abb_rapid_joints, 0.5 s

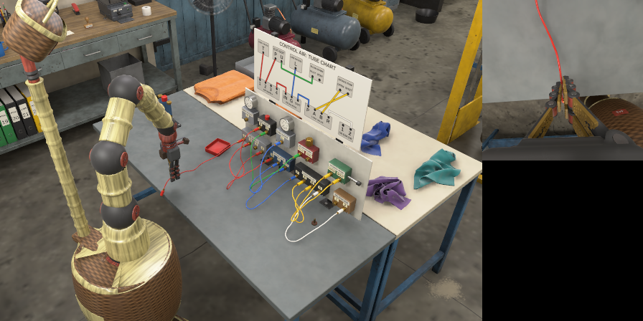R joints -25 3 39 102 -1 35 -140, 458 197 71, 1 0 -100, -25 -97 0, 2. Torso joints 169. Base. Camera -584 -1046 1394, 61 50 -61, 62 -78 -2
MoveAbsJ [-25.0,2.7,39.3,102.4,-0.7,35.1,-139.8], vmax, fine, tool0;
g_MoveTo 1.7;
Set_torso [168.7];
Set_base [0.0,0.0,0.0];

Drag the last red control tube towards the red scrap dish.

MoveAbsJ [-29.5,13.7,34.0,88.3,-0.4,43.8,-100.9], vmax, fine, tool0;
g_MoveTo 0.4;
